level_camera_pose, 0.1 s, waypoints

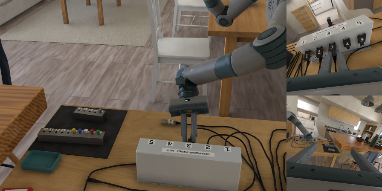R 139 384 1724, -49 7 -87, -87 -14 48, 128. L 125 694 871, -7 49 -87, -96 20 19, 17. Camera 761, -2 50 86, 100 3 0
R535596681451507413413486548128 L531673468493549413404520519017

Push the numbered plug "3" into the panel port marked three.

L531673466493549413404520518000
